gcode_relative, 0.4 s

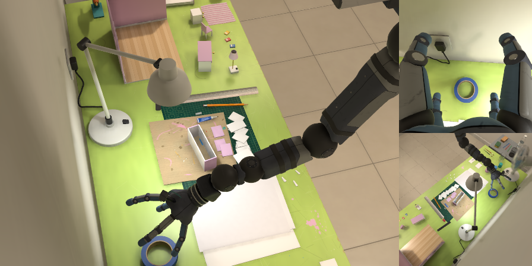R 636 50 225, 83 7 -55, -33 -73 -59, 150, tips 0 -86 147, 86 0 147, 0 101 138, -101 0 138. Base. Camera 665 673 1499, -15 -57 -81, -97 26 0

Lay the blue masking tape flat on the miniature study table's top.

G91 G1 X0.0 Y0.0 Z-11.2
